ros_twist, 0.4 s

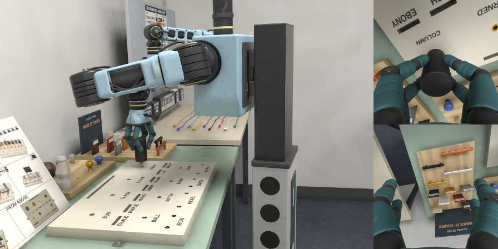R 430 -285 1081, 0 0 -100, 0 100 0, 112, tips 19 -66 131, 19 66 131, -19 66 131, -19 -66 131. L 358 8 903, 0 0 -100, 27 96 0, 19, tips 19 18 130, 19 -17 130, -19 -18 130, -19 19 131. Base. Camera -294 1181 1238, 37 -91 -19, -93 -37 -4

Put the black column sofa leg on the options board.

right_twist: {linear: {x: 0.000, y: 0.000, z: 0.000}, angular: {x: 0.00, y: 0.00, z: 0.00}}
right_gripper: {position: 0.112}
right_thumb: {thumb_x: 0.000, thumb_y: 0.000, thumb_z: 0.000}
right_index: {index_x: 0.000, index_y: 0.000, index_z: 0.000}
right_middle: {middle_x: 0.000, middle_y: 0.000, middle_z: 0.000}
right_ring: {ring_x: 0.000, ring_y: 0.000, ring_z: 0.000}
left_twist: {linear: {x: -0.003, y: -0.001, z: -0.004}, angular: {x: 0.00, y: 0.00, z: 0.00}}
left_gripper: {position: 0.004}
left_thumb: {thumb_x: 0.000, thumb_y: 0.000, thumb_z: 0.000}
left_index: {index_x: 0.000, index_y: 0.000, index_z: 0.000}
left_middle: {middle_x: 0.000, middle_y: 0.000, middle_z: 0.000}
left_ring: {ring_x: 0.000, ring_y: 0.000, ring_z: 0.000}
cmd_vel: {linear: {x: 0.000, y: 0.000}, angular: {z: 0.000}}
